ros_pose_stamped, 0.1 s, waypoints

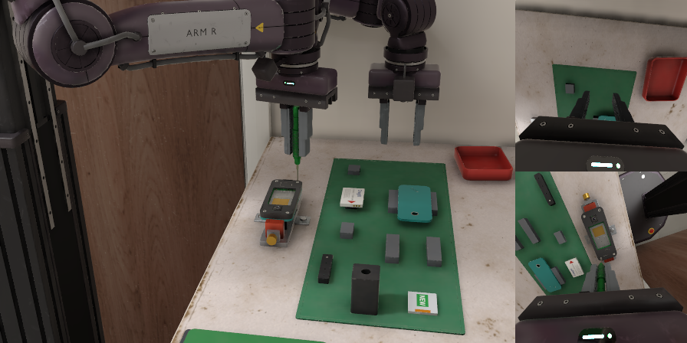R 317 73 100, 0 0 -100, -97 26 0, 13. L 470 215 65, 0 0 -100, 100 1 0, 42. Base. Camera 464 -847 496, -20 88 -42, 98 21 -4
right_pose: {position: {x: 0.3167, y: 0.0730, z: 0.1000}, orientation: {x: 0.609, y: -0.793, z: 0.001, w: 0.000}}
right_gripper: {position: 0.0131}
left_pose: {position: {x: 0.4697, y: 0.2153, z: 0.0653}, orientation: {x: -0.705, y: -0.709, z: 0.000, w: 0.001}}
left_gripper: {position: 0.0418}
base: {forward: 0.0000, left: 0.0000, turn_left: 0.000}

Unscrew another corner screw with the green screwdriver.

right_pose: {position: {x: 0.3166, y: 0.0731, z: 0.0979}, orientation: {x: 0.856, y: -0.517, z: 0.000, w: 0.001}}
right_gripper: {position: 0.0003}
left_pose: {position: {x: 0.4691, y: 0.2156, z: 0.0654}, orientation: {x: -0.701, y: -0.713, z: 0.001, w: 0.002}}
base: {forward: 0.0003, left: 0.0001, turn_left: 0.000}
